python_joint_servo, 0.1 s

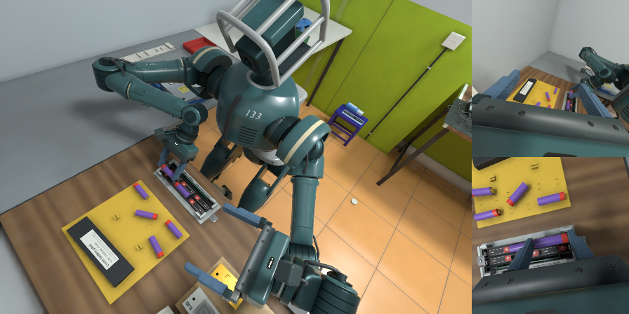R joints 94 25 -89 138 -113 100 110, 344 -55 60, 50 1 -86, 2 -100 0, 64. L joints 50 35 13 99 -72 96 -24, 453 252 305, 28 -95 -16, -96 -29 2, 110. Torso joints 252. Base. Camera 567 331 715, -52 -34 -78, -70 70 16
right.servo_j([1.646, 0.432, -1.549, 2.408, -1.977, 1.748, 1.916])
right.gripper.move(0.064)
left.servo_j([0.875, 0.619, 0.220, 1.734, -1.255, 1.676, -0.425])
left.gripper.move(0.110)
torso.move(0.252)
base.move(0.000, 0.000, 0.000)

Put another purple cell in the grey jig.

right.servo_j([1.641, 0.432, -1.556, 2.408, -1.987, 1.746, 1.916])
right.gripper.move(0.053)
